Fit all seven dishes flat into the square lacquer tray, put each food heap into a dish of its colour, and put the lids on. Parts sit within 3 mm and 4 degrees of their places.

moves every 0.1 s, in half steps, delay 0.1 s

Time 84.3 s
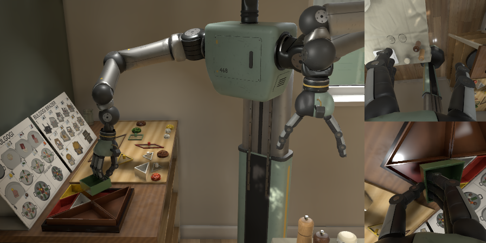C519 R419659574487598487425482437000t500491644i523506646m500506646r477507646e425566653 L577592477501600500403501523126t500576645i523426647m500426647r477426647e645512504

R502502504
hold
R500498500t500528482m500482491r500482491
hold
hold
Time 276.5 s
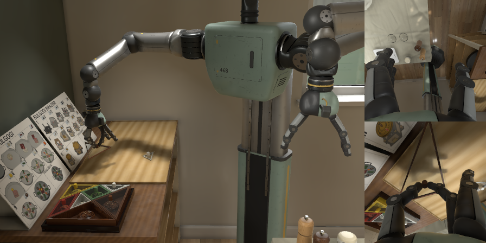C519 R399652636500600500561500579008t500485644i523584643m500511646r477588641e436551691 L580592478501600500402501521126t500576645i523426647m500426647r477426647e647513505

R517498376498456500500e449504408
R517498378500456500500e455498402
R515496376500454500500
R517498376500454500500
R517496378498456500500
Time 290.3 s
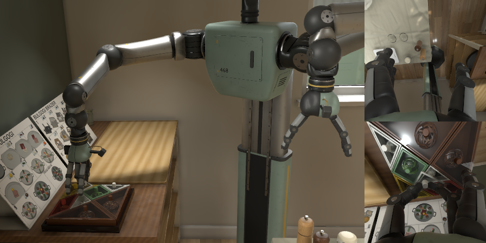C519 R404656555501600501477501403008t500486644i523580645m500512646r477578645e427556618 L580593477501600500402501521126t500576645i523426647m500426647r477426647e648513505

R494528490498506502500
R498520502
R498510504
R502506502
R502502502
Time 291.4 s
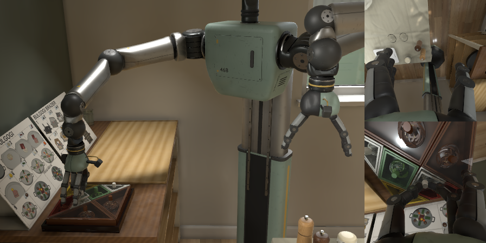C519 R403661553500600500474500403008t500486644i523580645m500512646r477578645e428559615 L580592478501600500402500521126t500576645i523426647m500426647r477426647e648513505

R502498504
hold
hold
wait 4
R500508504498504502500
R498516504498506502500
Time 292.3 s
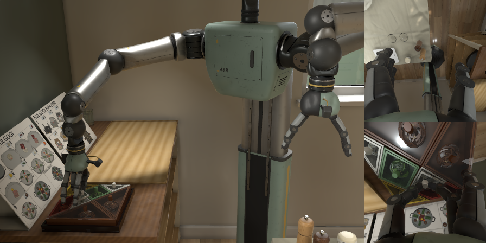C519 R403661553500600500474500403008t500486644i523580645m500512646r477578645e428559616 L580592478501600500402500521126t500576645i523426647m500426647r477426647e648513505

R498518504498504502500
R500516502498502502500
R502514504
R502508502
R502502502
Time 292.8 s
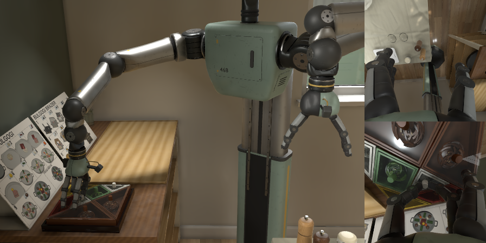C519 R402666554499600499471499404008t500486644i523580645m500512646r477578645e428562616 L580592478501600500402500521126t500576645i523426647m500426647r477426647e648513505

R502502502
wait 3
Rt500506498m500490496
R500498504t500501500m500499500
R500496504t500499500m500501500
R502496502
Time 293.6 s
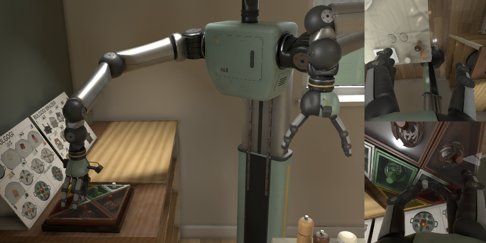C519 R402667554499600499471498404010t500486645i523580645m500513646r477578645e428562616 L580592478500600500402500521126t500576645i523426647m500426647r477426647e648513505

R502496502t500499499m500500499
R500492502t500499500m500500499
R500478502t500495500i500501499m500505500r500502499
R502460502t500490500i500512493m500510500r500512494
R504436506t500488500i500514492m500512500r500514492
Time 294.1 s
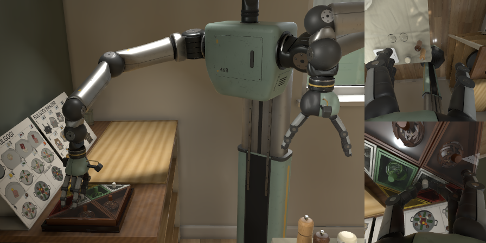C519 R402663553499600499471498404017t500482645i523580644m500517646r477579644e427560617 L580592478501600500402501521126t500576645i523426647m500426647r477426647e648513505

R512418512t500487500i500513492m500512500r500514492e488456520
R534412532t500488500i500512491m500511500r500513491e484436544
R558420554t500488500i500509492m500511500r500510492e484432564
R568442562t500491500i500507494m500509500r500506494e488442564
R566464558r500504497e494460552
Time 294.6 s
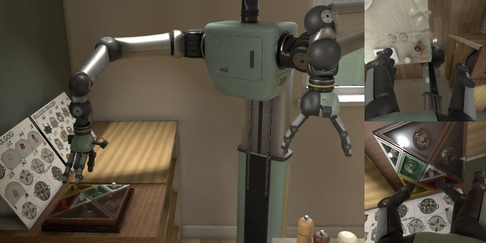C519 R411642561498600498471497404052t500465645i523600631m500534646r477599632e423544632 L580592478501600500402500521126t500576645i523426647m500426647r477426647e648513505

R554478546e498476536
R538488534
R524492522
R516492512500500498500
R510494508
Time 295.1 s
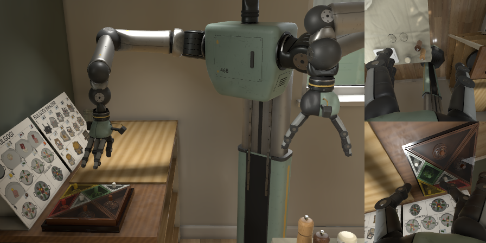C519 R422638570498600499471498404060t500461645i523602629m500538646r477602629e423541640 L580592478501600500402501521126t500576645i523426647m500426647r477426647e647513505

R506496506
hold
hold
hold
R502500502
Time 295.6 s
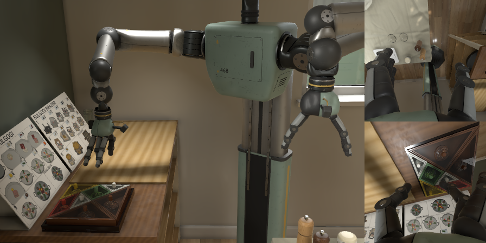C519 R423637571498600499471498404060t500461645i523602629m500538646r477602629e423541641 L580592478501600500402500521126t500576645i523426647m500426647r477426647e648513505

hold
hold
hold
hold
hold
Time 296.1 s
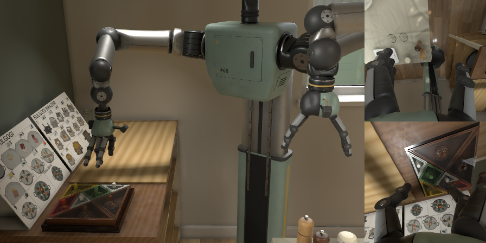C519 R424637571499600499471498404060t500461645i523602629m500538646r477602629e423541641 L580592478501600500402501521126t500576645i523426647m500426647r477426647e647513505

done
